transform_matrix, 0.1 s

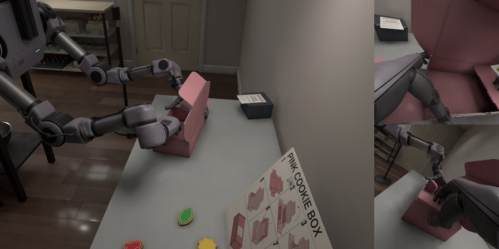R 637 -183 878, 9 43 -90, 19 88 43, 41, tips 16 19 124, 23 74 125, 5 76 125, -11 40 66, -27 37 60. L 692 9 853, -13 -75 -65, -99 3 17, 96, tips 15 38 106, 29 -131 105, 5 -133 105, -19 -133 102, -45 -125 81. Base. Camera 759 -1031 1506, -5 83 -56, 100 7 2
right matrix: -0.978 0.189 0.091 0.637 0.210 0.880 0.425 -0.183 0.000 0.435 -0.901 0.878; gripper: 0.041; thumb: 0.016 0.019 0.124; index: 0.023 0.074 0.125; middle: 0.005 0.076 0.125; ring: -0.011 0.040 0.066; little: -0.027 0.037 0.060
left matrix: 0.106 -0.986 -0.130 0.692 -0.661 0.028 -0.750 0.009 0.743 0.166 -0.648 0.853; gripper: 0.096; thumb: 0.015 0.038 0.106; index: 0.029 -0.131 0.105; middle: 0.005 -0.133 0.105; ring: -0.019 -0.133 0.102; little: -0.045 -0.125 0.081
base: 0.000 0.000 0.000

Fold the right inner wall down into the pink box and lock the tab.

right matrix: -0.976 0.209 0.064 0.636 0.218 0.931 0.293 -0.181 0.001 0.300 -0.954 0.871; gripper: 0.032; thumb: 0.015 0.025 0.123; index: 0.023 0.070 0.125; middle: 0.005 0.072 0.124; ring: -0.011 0.040 0.063; little: -0.027 0.037 0.058
left matrix: 0.089 -0.989 -0.117 0.689 -0.660 0.029 -0.750 0.007 0.746 0.144 -0.651 0.845; thumb: 0.008 0.035 0.108; index: 0.029 -0.128 0.107; ring: -0.019 -0.133 0.101; little: -0.045 -0.126 0.081
base: 0.000 0.000 0.001
